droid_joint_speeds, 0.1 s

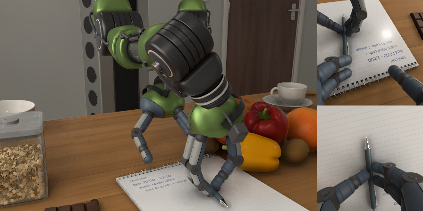R joints 23 43 54 37 -95 95, 685 -408 23, -2 -5 -100, -39 -92 5, 2, tips 0 -10 144, 12 10 146, -12 10 146. L joints -49 42 45 46 -47 63, 575 -401 36, 57 -44 -69, -61 -79 0, 55, tips 0 37 145, 12 -35 146, -12 -35 146. Torso joints 503. Camera 997 -817 303, -70 66 -28, 68 73 -1

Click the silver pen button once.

[0.00, 0.00, 0.00, 0.00, 0.00, 0.00, 1.00, 0.000, 0.000, 0.000, 0.000, 0.000, 0.000, 0.000, 0.000, 0.000, 0.01, 0.06, -0.15, 0.06, 0.05, -0.09, 0.56, 0.000, 0.000, 0.000, 0.000, 0.000, 0.000, 0.000, 0.000, 0.000, 0.000]
